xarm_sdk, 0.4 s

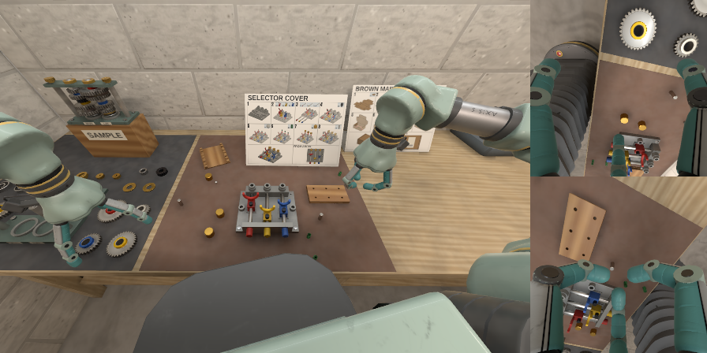R 373 -351 991, 0 0 -100, -95 32 0, 24, tips 0 -20 132, 17 10 132, -17 10 133. L 380 299 991, 0 0 -100, 87 50 0, 142, tips 0 82 146, 71 -41 147, -71 -41 146. Base. Head -12 46. Camera 102 -17 1376, 67 -15 -72, -21 -98 0
right.set_servo_cartesian([372.6, -350.5, 991.5, 179.9, 0.2, -108.5])
right.set_gripper_position(142)
right.move_thumb(0.0, -19.9, 132.3)
right.move_index(17.1, 10.0, 132.5)
right.move_middle(-17.4, 9.8, 132.5)
left.set_servo_cartesian([379.9, 299.2, 991.5, -179.9, 0.2, 120.1])
left.set_gripper_position(850)
left.move_thumb(0.0, 82.2, 146.4)
left.move_index(71.2, -40.8, 146.8)
left.move_middle(-71.0, -40.9, 146.4)
base.move(0.0, 0.0, 0.0)
head.move(-12.3, 46.2)

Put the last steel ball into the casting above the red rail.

right.set_servo_cartesian([373.0, -350.6, 991.1, 179.9, 0.2, -108.4])
right.set_gripper_position(141)
right.move_thumb(0.0, -20.1, 132.4)
right.move_index(17.3, 9.6, 132.4)
right.move_middle(-17.5, 9.9, 132.5)
left.set_servo_cartesian([431.8, 252.2, 976.4, -179.8, 0.2, 111.3])
left.set_gripper_position(713)
left.move_thumb(0.0, 67.3, 146.8)
left.move_index(58.3, -33.8, 146.3)
left.move_middle(-56.7, -32.7, 146.8)
base.move(0.2, 0.0, 0.0)
